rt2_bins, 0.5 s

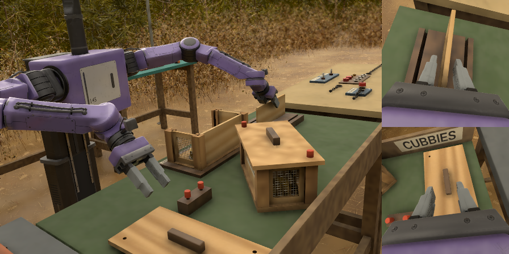R 585 -388 152, 73 -17 -67, -23 -97 1, 46. L 635 538 107, 17 70 -69, 97 -23 0, 36. Base. Camera 1011 -995 528, -44 84 -31, 89 44 -8

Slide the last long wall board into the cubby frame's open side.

0 128 128 128 128 128 128 130 128 128 146 129 128 128 255 128 128 128
